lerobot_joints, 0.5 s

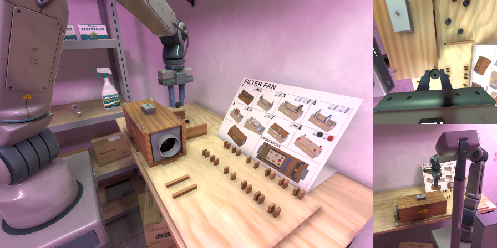R joints 49 29 76 108 -31 67 -49, 490 70 221, 0 0 -100, 100 -5 0, 24. Torso joints 592. Base. Camera 210 -458 416, 46 78 -42, 85 -53 -4
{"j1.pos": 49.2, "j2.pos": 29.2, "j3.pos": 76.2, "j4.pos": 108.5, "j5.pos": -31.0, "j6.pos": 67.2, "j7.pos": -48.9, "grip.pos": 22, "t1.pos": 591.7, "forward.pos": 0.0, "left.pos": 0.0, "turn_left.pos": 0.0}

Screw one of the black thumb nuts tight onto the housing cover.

{"j1.pos": 48.6, "j2.pos": 30.4, "j3.pos": 76.2, "j4.pos": 109.3, "j5.pos": -32.5, "j6.pos": 66.3, "j7.pos": -47.4, "grip.pos": 1, "t1.pos": 591.0, "forward.pos": 0.0, "left.pos": 0.0, "turn_left.pos": 0.0}
